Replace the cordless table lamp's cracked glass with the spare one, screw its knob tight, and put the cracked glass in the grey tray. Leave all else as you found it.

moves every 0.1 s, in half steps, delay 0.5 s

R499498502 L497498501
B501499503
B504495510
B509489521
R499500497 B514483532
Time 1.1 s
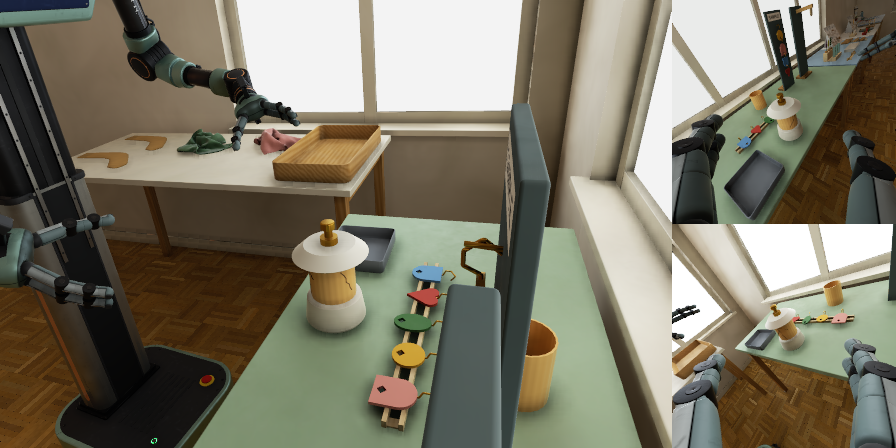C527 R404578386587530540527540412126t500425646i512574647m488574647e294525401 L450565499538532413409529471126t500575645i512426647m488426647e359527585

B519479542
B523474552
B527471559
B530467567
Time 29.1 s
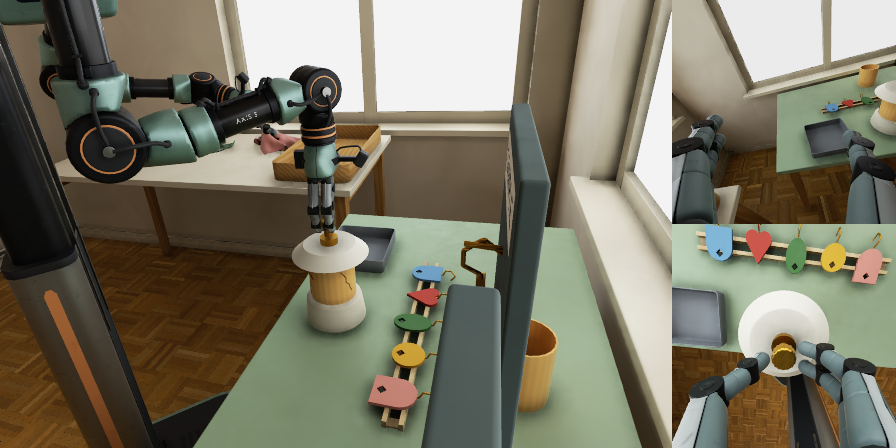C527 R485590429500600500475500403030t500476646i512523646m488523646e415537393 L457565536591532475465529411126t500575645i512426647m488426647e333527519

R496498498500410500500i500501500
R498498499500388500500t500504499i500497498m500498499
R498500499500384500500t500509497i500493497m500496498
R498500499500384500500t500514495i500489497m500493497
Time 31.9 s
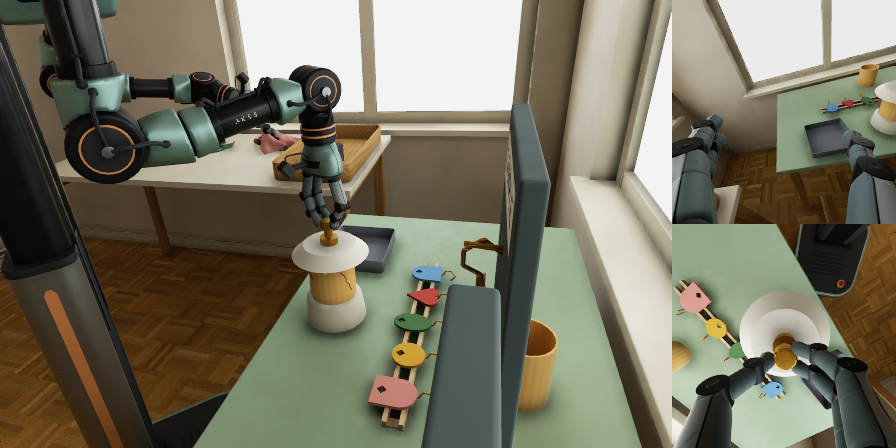C527 R486590429500600500429500570017t500482645i512516646m488515646e415537392 L457565536591532475465529411126t500575645i512426647m488426647e333527519

R498500495500472500500
hold
hold
R499498497500500500500
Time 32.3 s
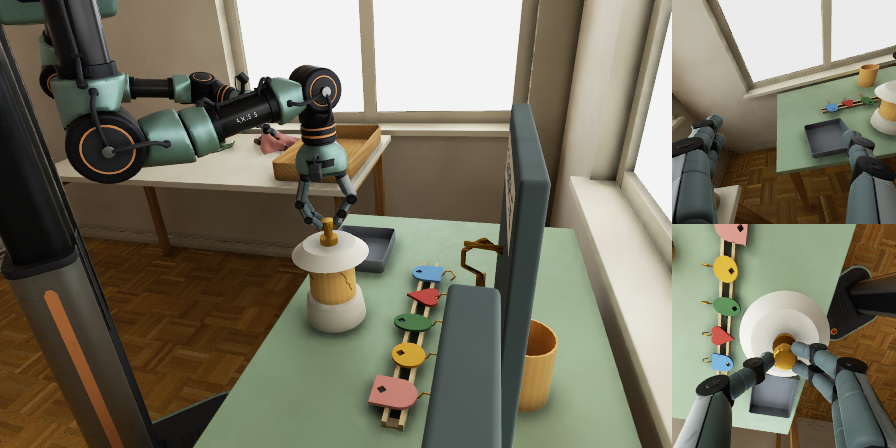C527 R486590429500600500400500495017t500482645i512516646m488515646e415537392 L457565536591532475465529411126t500575645i512426647m488426647e333527519

hold
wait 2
R499498497500500500500
hold
hold
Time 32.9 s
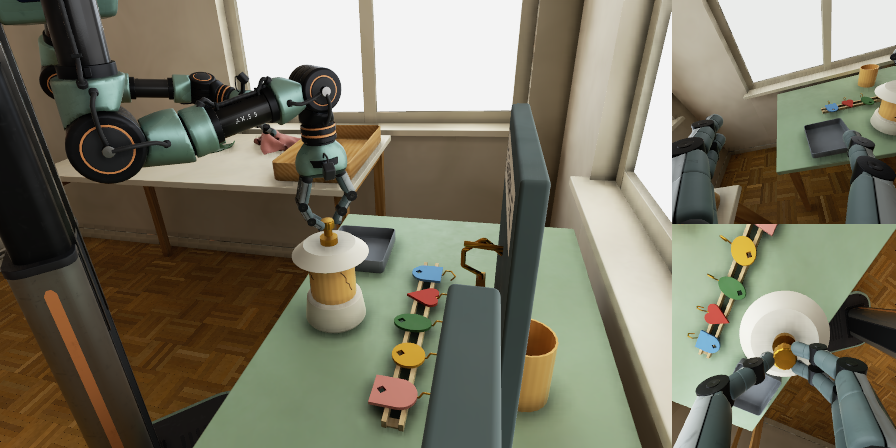C527 R486590429500600500403500474017t500482645i512516646m488515646e415537392 L457565536591532475465529411126t500575645i512426647m488426647e333527519

hold
Rt500513494m500490496
R499500497500502500500t500506497i500494498m500495498
R498500495500504500500t500499500i500501500m500501500
R500500496500504500500t500498500i500502500m500502500
R499498497500510500500t500498500i500503500m500503500
R499498497500546500500t500497500i500504500m500504500
R499500497500586500500t500496500i500505500m500506500
R499500497500606500500
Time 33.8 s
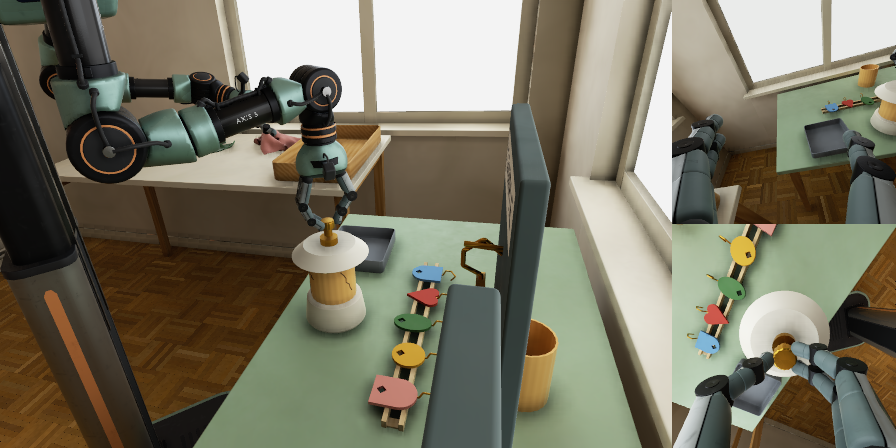C527 R486590429500600500403500475017t500481645i512516646m488515646e415537392 L457565536591532475465529411126t500575645i512426647m488426647e333527519

R497498496500610500500i500503500
R497498496500608500500
R497498496500610500500
R496498498501610498500
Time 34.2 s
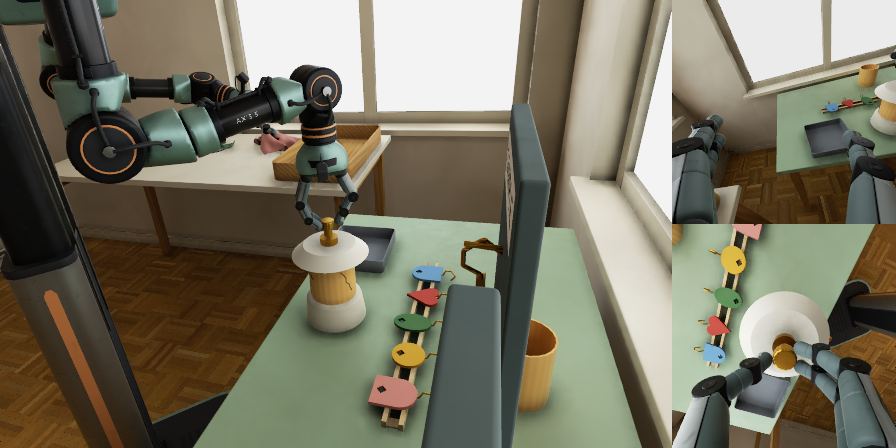C527 R486590429500600500400500498024t500478645i512519646m488519646e416537392 L457565536591532475465529411126t500575645i512426647m488426647e333527519

R496498498501612498500
R496498498500610500500
R498498499500612500500
R498500499500612500500
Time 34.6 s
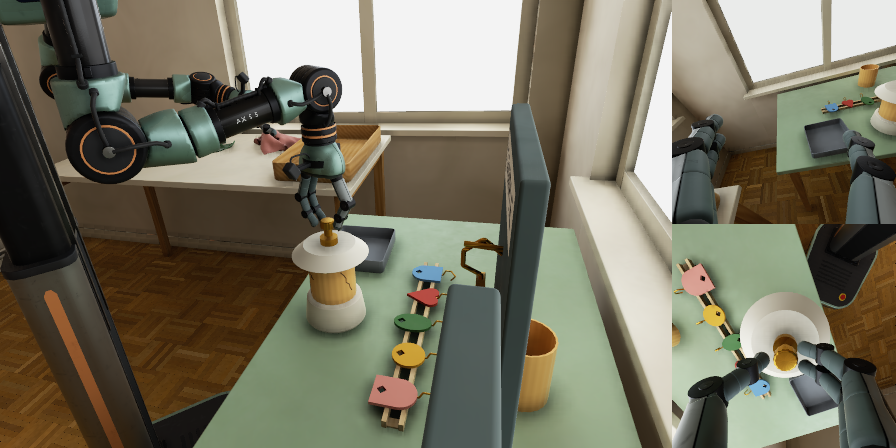C527 R486590429500600500428500570031t500475645i512523646m488523646e416537392 L457565536591532475465529411126t500575645i512426647m488426647e333527519

R498500499500612500500
R496498498500610500500
R496498498501612498500
R496498498501610498500
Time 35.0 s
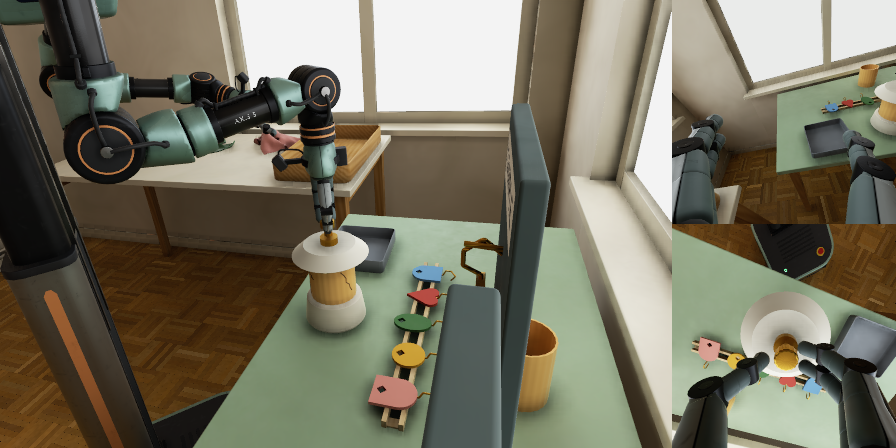C527 R485590429500600500501500600031t500475645i512523646m488524646e415537392 L457565536591532475465529411126t500575645i512426647m488426647e333527519

R498498499502610501500
R498500499502610501500
R500500500500610500500t500503500i500497500m500496500
R500498500500610500500t500511500i500489500m500489500
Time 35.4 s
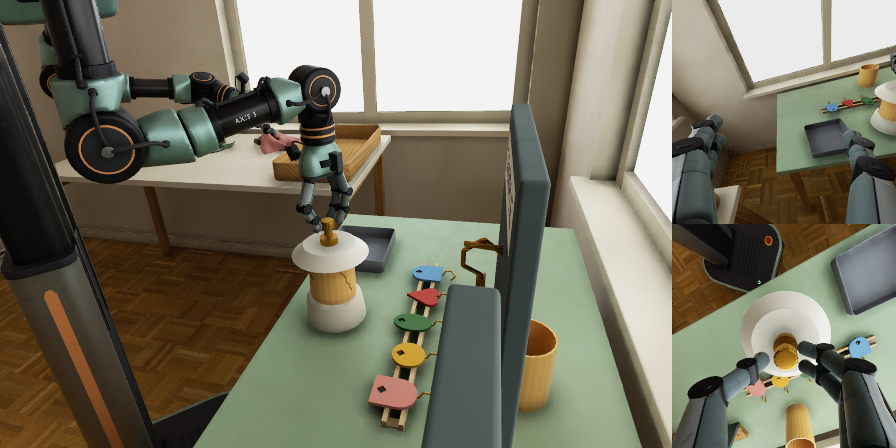C527 R485590429500600499573500568031t500475645i512523646m488524646e415537392 L457565536591532475465529411126t500575645i512426647m488426647e333527519

R500498500500602500500t500509500i500492500m500492500
R498498499500566500500t500504499i500497499m500497499
R498498499500516500500t500508496i500494497m500495497
R499500497500460500500t500514493i500489495m500490495
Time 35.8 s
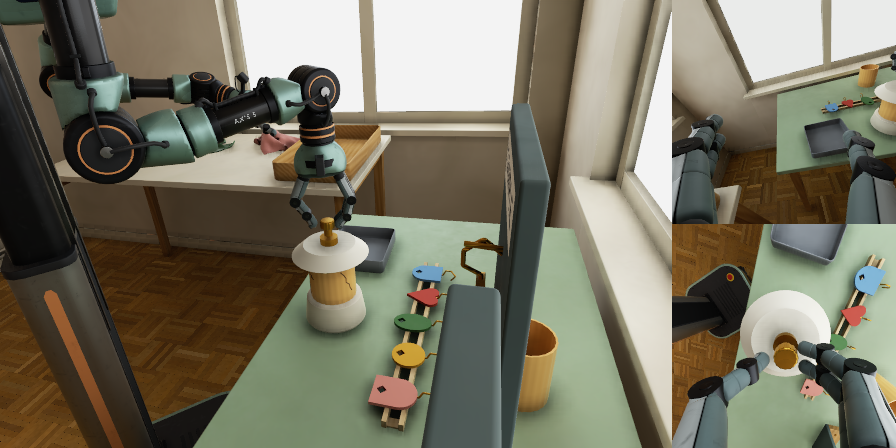C527 R485590429500600500600500495031t500475645i512523646m488523646e415537392 L457565536591532475465529411126t500575645i512426647m488426647e333527519

R499498497501418498500
R497498496501396498500t500514494i500488496m500490497
R499498497500392500500t500514495
R499498497500392500500
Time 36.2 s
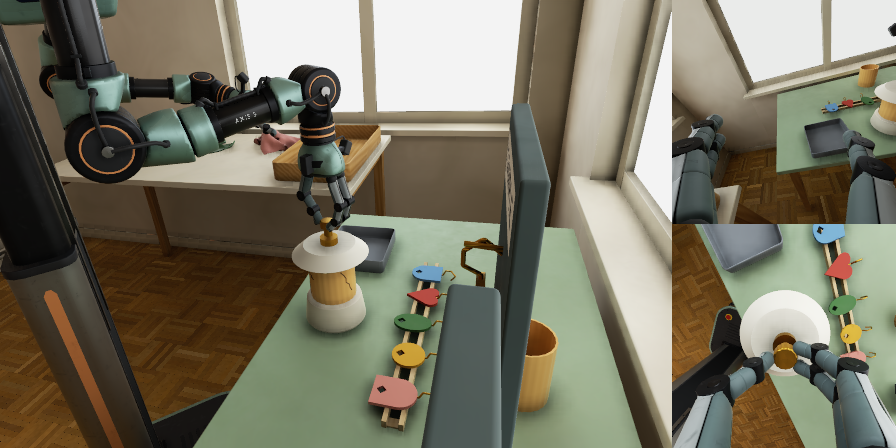C527 R485590429500600500581500441020t500481645i512518646m488518647e415537393 L457565536591532475465529411126t500575645i512426647m488426647e333527519

R499498497500394500500
R499498497500392500500
R499498497500392500500
R499498497500392500500
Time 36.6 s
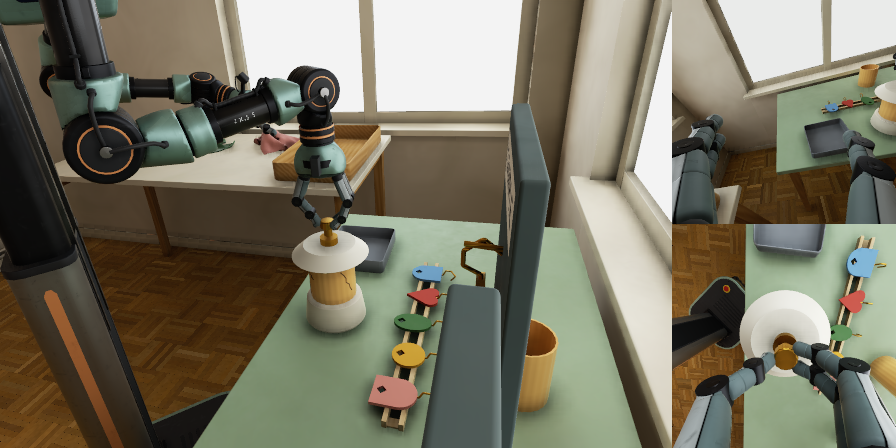C527 R485590429500600500600500496017t500483644i512517646m488516645e415537392 L457565536591532475465529411126t500575645i512426647m488426647e333527519

R499498497500392500500
R498498499500392500500
R498498499500394500500
R498498499500394500500
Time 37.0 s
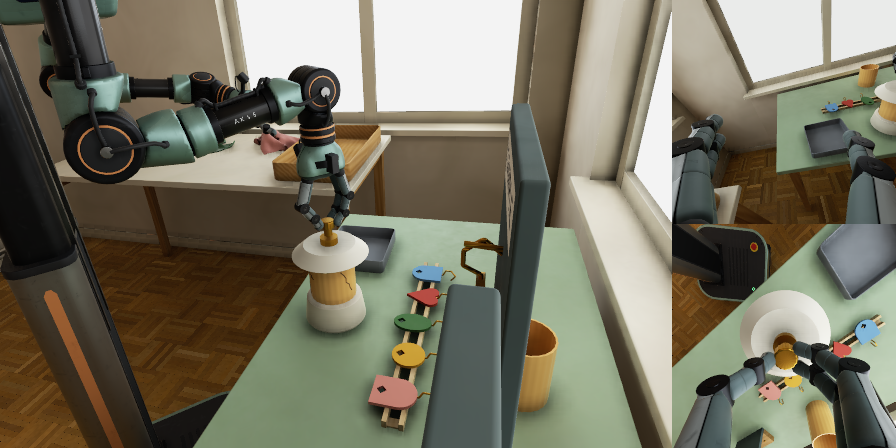C527 R485590429500600500574500567017t500483645i512517646m488516646e415537392 L457565536591532475465529411126t500575645i512426647m488426647e333527519

R498498499500392500500
R498498499500394500500
R496498498500394500500
R496498498500394500500
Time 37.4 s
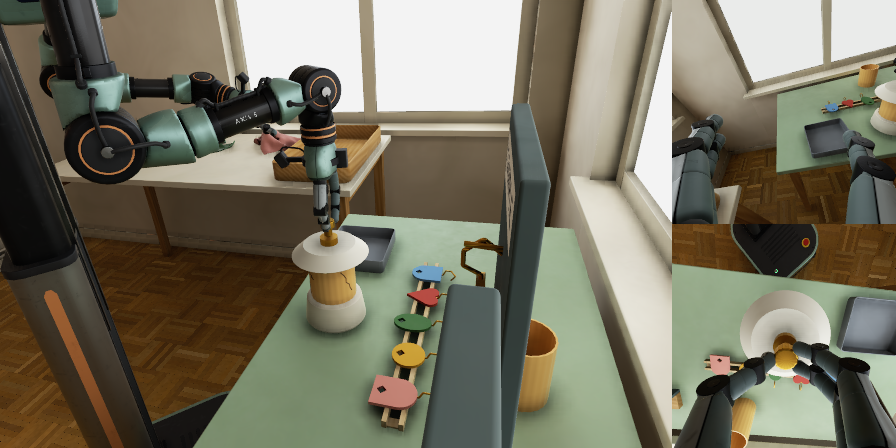C527 R486590429500600500506500600017t500483645i512517646m488516646e415537392 L457565536591532475465529411126t500575645i512426647m488426647e333527519

R496498498500394500500
R496498498498392499500
R496498498498396499500
R497496496500418500500
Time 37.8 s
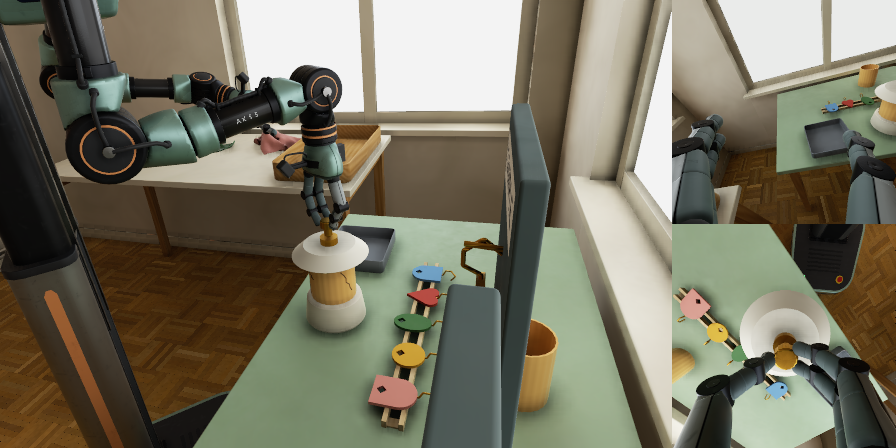C527 R486590429500600500434500575017t500483645i512517646m488516646e416537392 L457565536591532475465529411126t500575645i512426647m488426647e333527519

R497492496500448500500
R499492497500474500500
hold
hold
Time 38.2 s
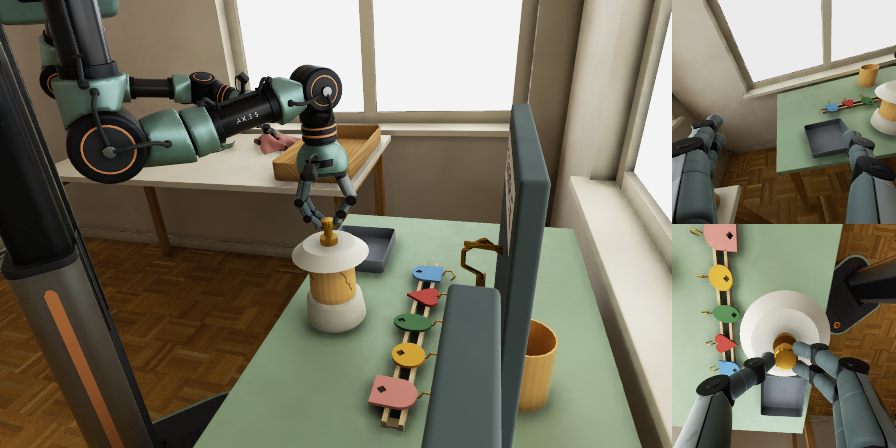C527 R486590429500600500400500508017t500483645i512517646m488516646e415537392 L457565536591532475465529411126t500575645i512426647m488426647e333527519

hold
R496482495500502500500
R489468490500506500500
R475484474500518500500
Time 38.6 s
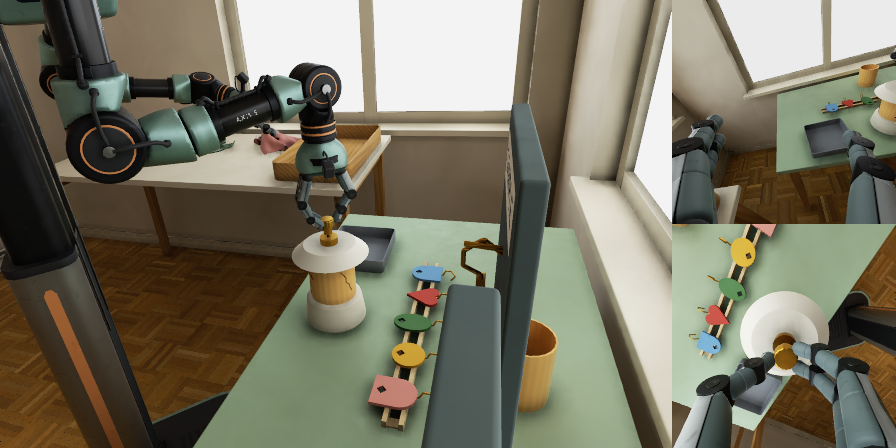C527 R486589429500600500403500475017t500483645i512517646m488516646e415537392 L457565536591532475465529411126t500575645i512426647m488426647e333527519

R460510459500530500500
R450526452500538500500
R450528452500538500500
R451530450500538500500
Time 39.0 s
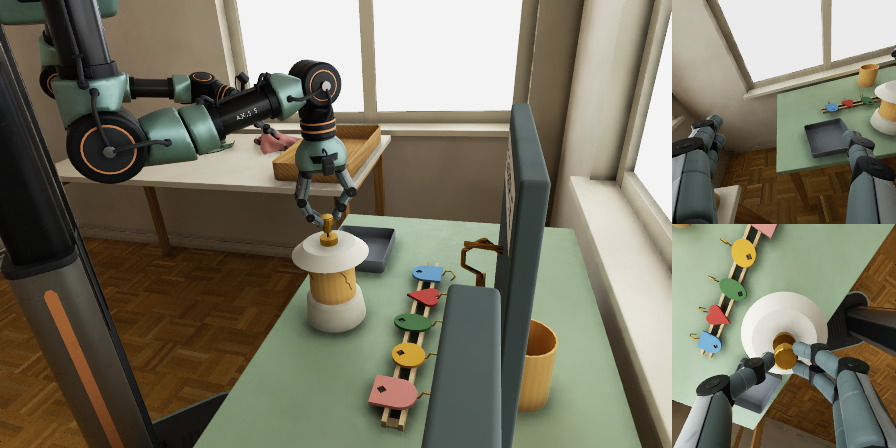C527 R485587429500600500403500475017t500483645i512517646m488516646e415537392 L457565536591532475465529411126t500575645i512426647m488426647e333527519

R452530453500538500500
R452532453500538500500
R455534457500538500500
R460536459500538500500
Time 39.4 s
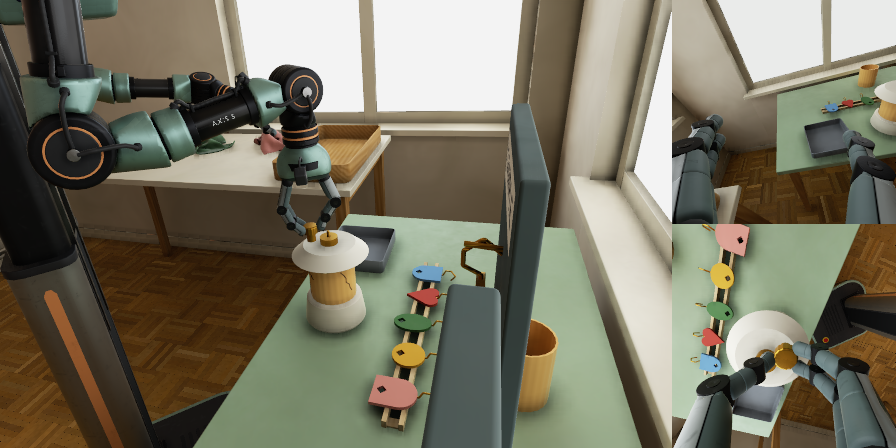C527 R477589421500600500400500497017t500483645i512517646m488516646e409536384 L457565536591532475465529411126t500575645i512426647m488426647e333527519

R463540463500538500500
R467546467500538500500
R473550475500538500500
R481558481500538500500
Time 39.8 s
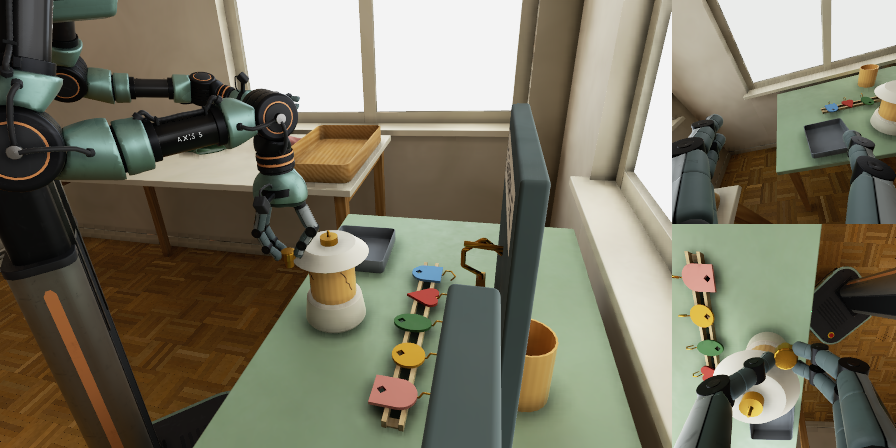C527 R468596411500600500403500525017t500483645i512517646m488516646e400532372 L457565536591532475465529411126t500575645i512426647m488426647e333527519

R488564489500538500500
R496570495500538500500
R498576499500536500500
R500584500501528498500
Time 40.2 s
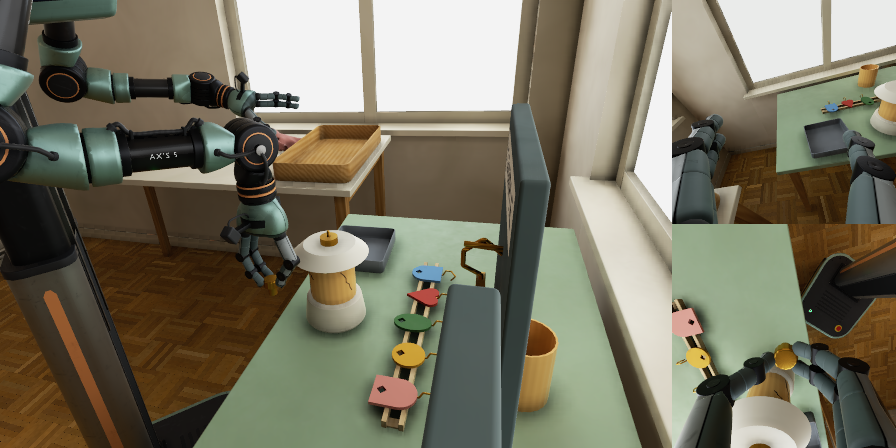C527 R460605404500600500414500551017t500483645i512517646m488516646e395527365 L457565536591532475465529411126t500575645i512426647m488426647e333527519

R500586500501520498500
R501568498500510500500
R501546498500504500500t500511496i500491497m500494498
R500522500t500504498i500497499m500498499
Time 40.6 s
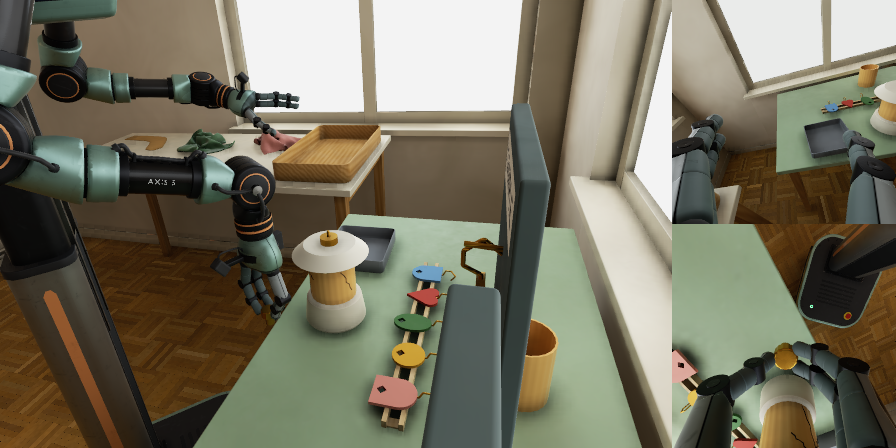C527 R458620402500600500431500573017t500483645i512517646m488516646e395528366 L457565536591532475465529411126t500575645i512426647m488426647e333527519

R498506499500502500500t500499500i500501500m500501500
Rt500498500i500502500m500502500
Rt500497500i500503500m500503500
Rt500496500i500504500m500504500
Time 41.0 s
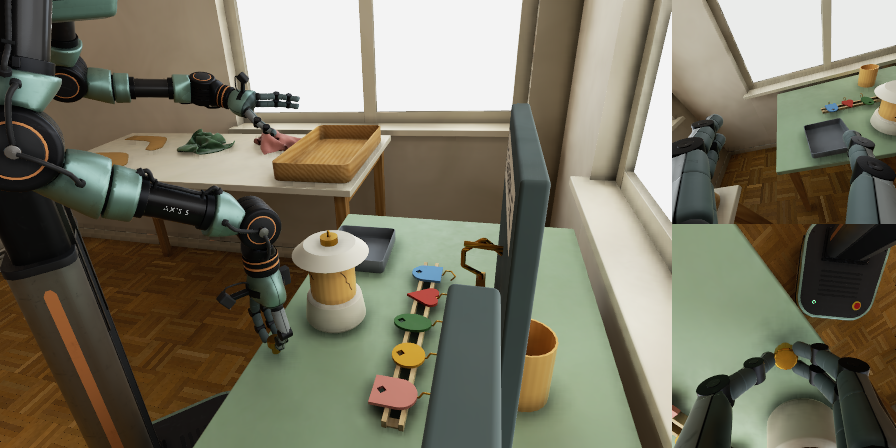C527 R459636402500600500441500581017t500483645i512517646m488516646e400532372 L457565536591532475465529411126t500575645i512426647m488426647e333527519

Rt500491500i500508500m500509500
Rt500493500i500506500
Rm500506501
R498496499t500497501i500503501m500503501
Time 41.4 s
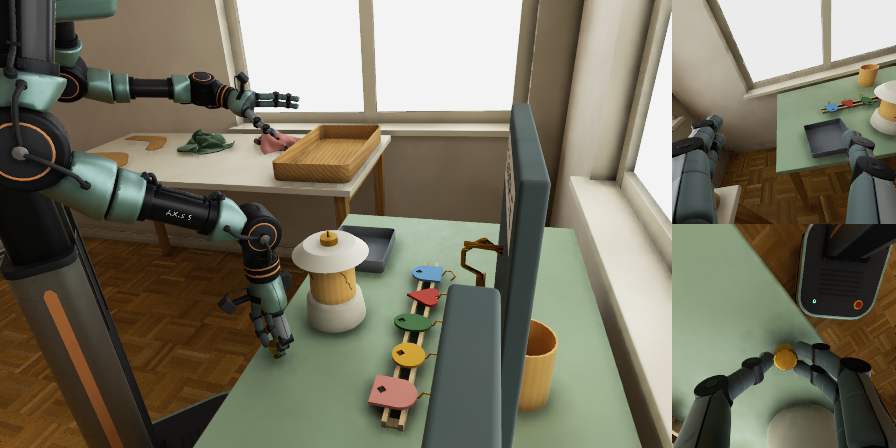C527 R458638402500600500442500581021t500481645i512519646m488518646e401532373 L456565536591532475465529411126t500575645i512426647m488426647e333527519

R498478499
R500458500500502500500t500497500i500504500m500503500
R500432500500508500500t500498500
R499414497500516500500i500502500
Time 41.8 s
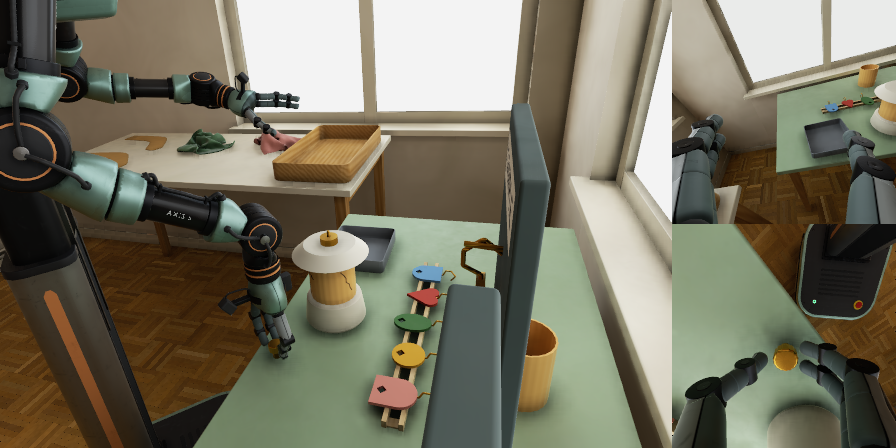C527 R458638402500600500442500581036t500473645i512526646m488526646e401532373 L457565536591532475465529411126t500575645i512426647m488426647e333527519

R499410497500526500500
R499416497500532500500
R500420500500536500500
R502422501500538500500
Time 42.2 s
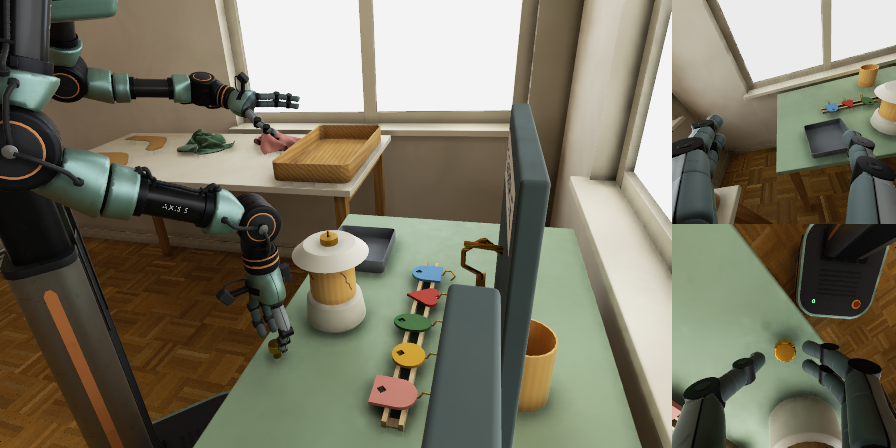C527 R458632402500600500443500582041t500470646i512529647m488528647e400531372 L457565536591532475465529411126t500575645i512426647m488426647e333527519

R504428505500538500500
R511434510500538500500
R517444515500538500500
R525452522500538500500
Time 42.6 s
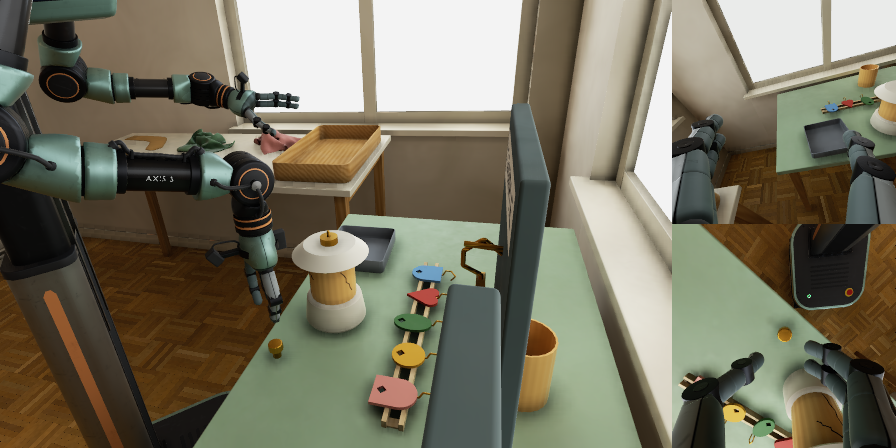C527 R458614402500600500459500591044t500469646i512530647m488530647e395527365 L456565536591532475465529411126t500575645i512426647m488426647e333527519

R530460529500538500500
R537468537500538500500
R543476543502536501500
R548482547502536501500
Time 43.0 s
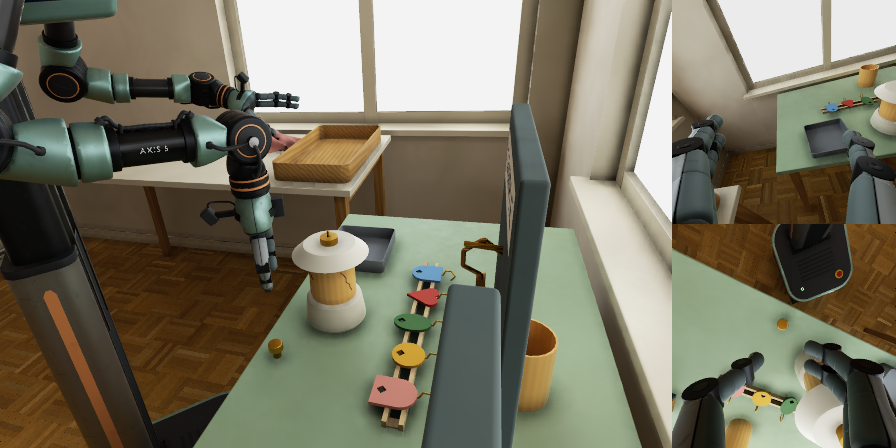C527 R460599404501600500486500599044t500469646i512530647m488530647e394525362 L457565536591532475465529411126t500575645i512426647m488426647e333527519

R550488551500536500500
R554492553500536500500
R554492553500536500500
R550492548500534500500
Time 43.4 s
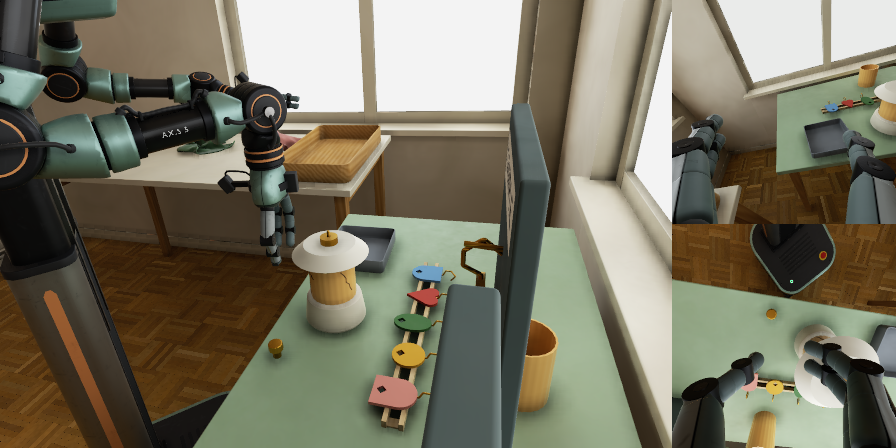C527 R467591410501600500514500599044t500469646i512530647m488530647e398529368 L457565536591532475465529411126t500575645i512426647m488426647e333527519

R537494537500526500500
R524494524500516500500
R512496508500508500500
R502498501
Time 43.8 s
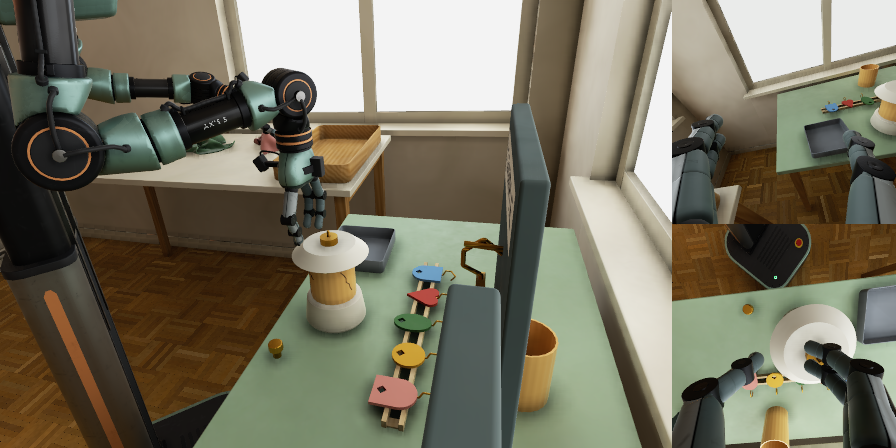C527 R478589421500600500539500592044t500469646i512530647m488530647e407535381 L457565536591532475465529411126t500575645i512426647m488426647e333527519

hold
hold
R498518499t500501500i500499500m500499500
R500538500t500504500i500495500m500496500
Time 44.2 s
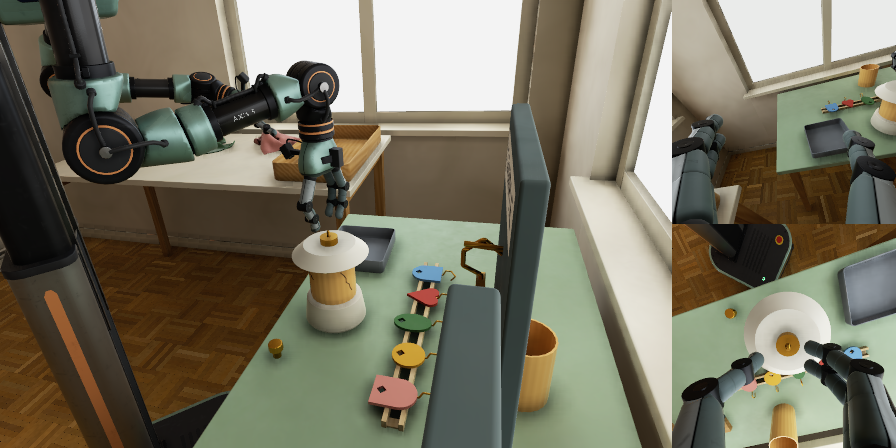C527 R485588429500600500554500584044t500469646i512530647m488530647e415537392 L457565536591532475465529411126t500575645i512426647m488426647e333527519

R498546499t500512500i500488500m500488500
R499542497t500512500i500488500m500488500
R497526496t500508500i500492500m500492500
Rt500503499i500497499m500497499
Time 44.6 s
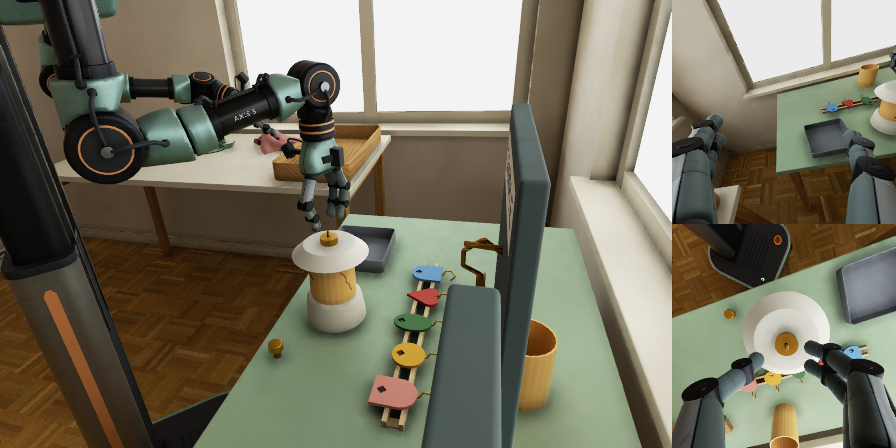C527 R485588429500600500555500584044t500469646i512530647m488530647e415537392 L457565536591532475465529411126t500575645i512426647m488426647e333527519

Rt500506497i500497498m500496498
Rt500507497i500496498m500495498
Rt500510497i500492498m500491498
Rt500510497
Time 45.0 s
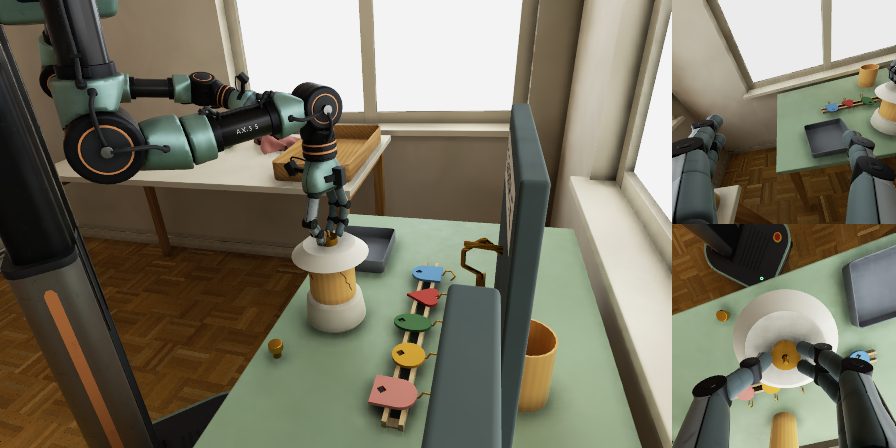C527 R485597429500600500555500584026t500478646i512521647m488522647e415537392 L457565536591532475465529411126t500575645i512426647m488426647e333527519

R498496499t500511497i500491498m500490498
R498478499t500512496m500490497
R498456499t500513496i500490497m500489497
R499432497
R497420496500504500500t500514495i500489497m500487496
R497420489500516500500
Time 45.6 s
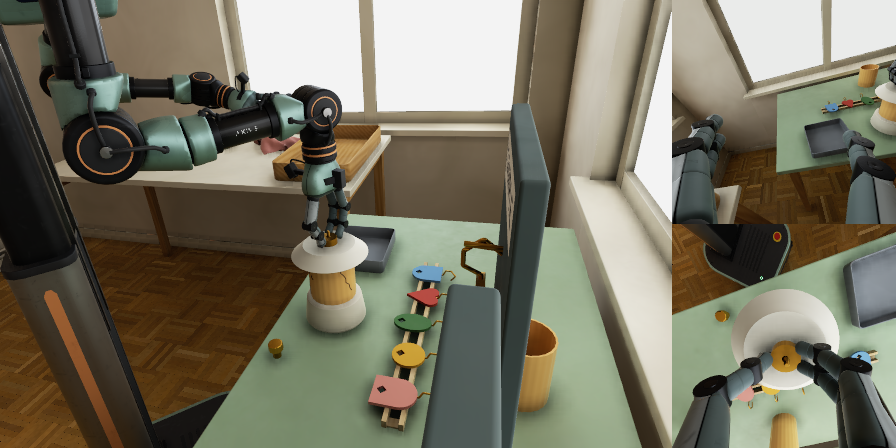C527 R485598429500600500555500584025t500479645i512520647m488521647e415537391 L457565536591532475465529411126t500575645i512426647m488426647e333527519

R496438478500526500500t500516494i500488496m500486495
R494470454500534500500
R489504434500538500500t500517493i500487495
R486526423500538500500
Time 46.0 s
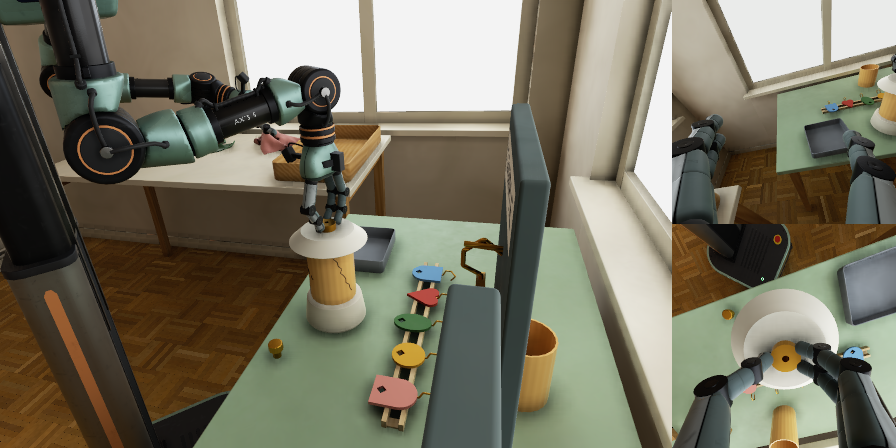C527 R485588429500600500555500584024t500479645i512520647m488521647e415537392 L457565536591532475465529411126t500575645i512426647m488426647e333527519

R486532418500538500500
R486534418502538501500
R487536421502538501500
R486538423500538500500
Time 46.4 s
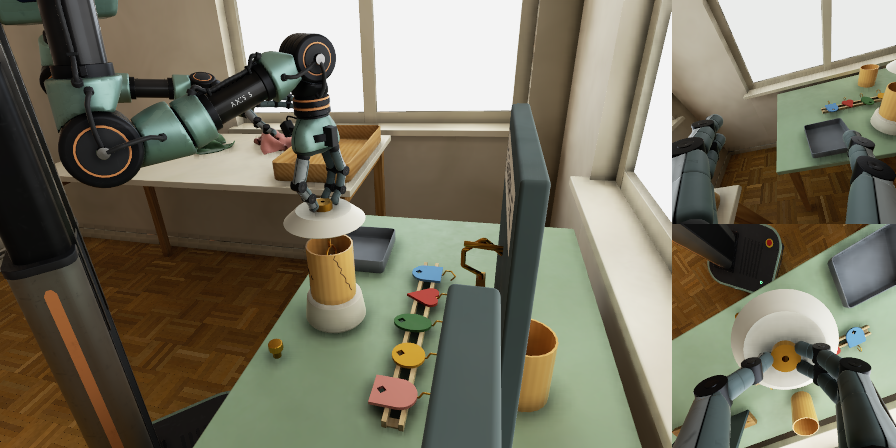C527 R484578423500600500570500571024t500480645i512520647m488521647e417537386 L457565536591532475465529411126t500575645i512426647m488426647e333527519

R486542423500540500500
R487544426500538500500
R486546430500538500500
R488550435501540498500
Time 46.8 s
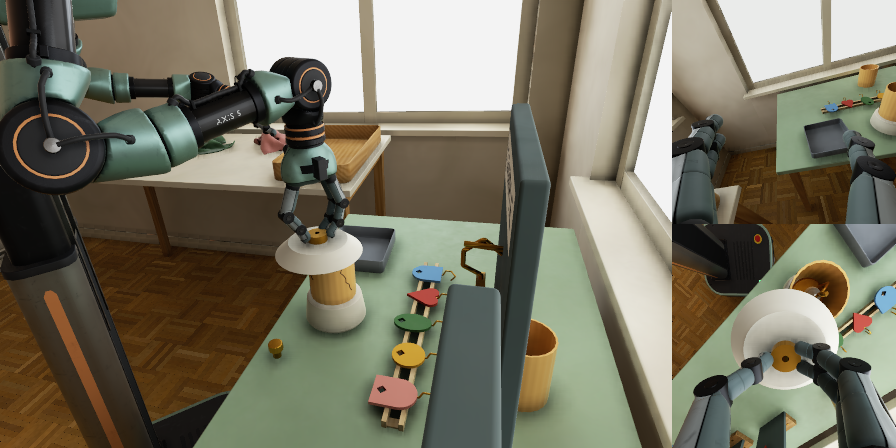C527 R482585406500600500587500549023t500480645i512519647m488521647e418531361 L457565536591532475465529411126t500575645i512426647m488426647e333527519

R490554445501538498500
R491562457500538500500
R494570468500538500500
R497580485498538499500
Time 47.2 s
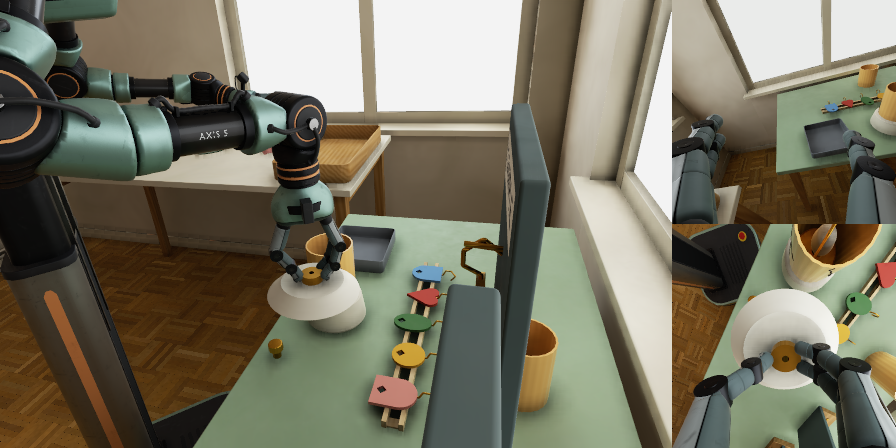C527 R479595390500600500597500523023t500480645i512519647m488521647e420519342 L457565536591532475465529411126t500575645i512426647m488426647e333527519

R498590495498538499500
R497594501500528500500
R497590501500518500500
R499568502
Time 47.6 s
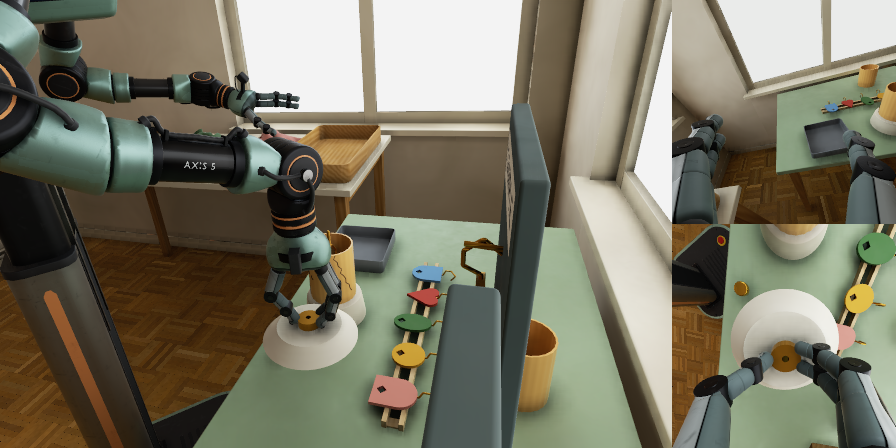C527 R477607379500600500600500495023t500480645i512519647m488521647e419515337 L457565536591532475465529411126t500575645i512426647m488426647e333527519

R500544500t500513495i500491497m500489496
R500522500499502497500t500504499i500497499m500496499
Rt500499500i500501500m500501500
Rt500498500i500502500m500502500
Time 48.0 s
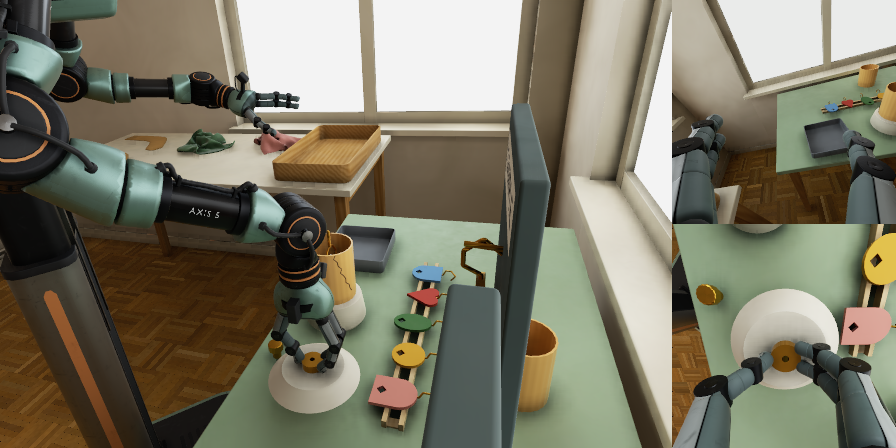C527 R477627378499600500596501471023t500480645i512519647m488521647e417524349 L457565536591532475465529411126t500575645i512426647m488426647e333527519

Rt500497500i500503500m500503500
Rt500496500i500504500m500504500
Rt500490500i500512500m500511500
Ri500510500m500508500
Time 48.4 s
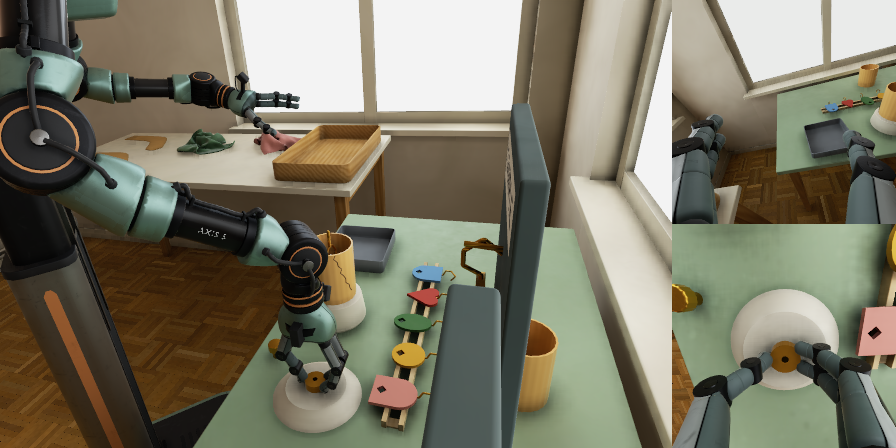C527 R477635378500600500595500469025t500479645i512520646m488521647e418529356 L457565536591532475465529411126t500575645i512426647m488426647e333527519

Ri500507500
hold
R498486499
R498468499t500498500i500501500m500501500
